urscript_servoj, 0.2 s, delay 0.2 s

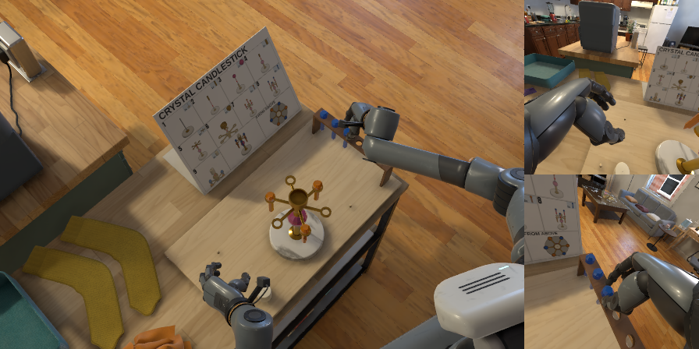R joints 38 46 -55 72 28 -50 86, 699 -299 934, 9 22 -97, 82 -56 -5, 9, tips 17 28 124, 25 63 125, 6 44 72, -13 40 63. L joints 43 79 -98 132 -19 -65 173, 467 188 1012, 47 -46 -76, -69 -72 1, 50, tips 17 -13 124, 27 -79 125, 6 -80 125, -13 -40 67. Torso joints 820. Camera 68 270 2229, 43 -20 -88, -48 -88 -4
servoj([0.6664, 0.7965, -0.9614, 1.2623, 0.4873, -0.8655, 1.5069]) # right
rq_move(231) # right
set_thumb([0.017, 0.028, 0.124]) # right
set_index([0.025, 0.063, 0.125]) # right
set_middle([0.006, 0.044, 0.072]) # right
set_ring([-0.013, 0.040, 0.063]) # right
servoj([0.7461, 1.3872, -1.7141, 2.2988, -0.3342, -1.1315, 3.0163]) # left
rq_move(122) # left
set_thumb([0.017, -0.013, 0.124]) # left
set_index([0.027, -0.079, 0.125]) # left
set_middle([0.006, -0.080, 0.125]) # left
set_ring([-0.013, -0.040, 0.067]) # left
set_torso([0.820])

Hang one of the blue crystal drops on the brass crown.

servoj([0.6696, 0.8301, -0.9396, 1.3240, 0.5076, -0.9103, 1.4971]) # right
rq_move(255) # right
set_thumb([0.018, 0.034, 0.122]) # right
set_index([0.025, 0.057, 0.124]) # right
set_middle([0.006, 0.044, 0.068]) # right
set_ring([-0.013, 0.041, 0.061]) # right
servoj([0.7456, 1.3879, -1.7144, 2.2999, -0.3356, -1.1321, 3.0168]) # left
set_index([0.026, -0.080, 0.125]) # left
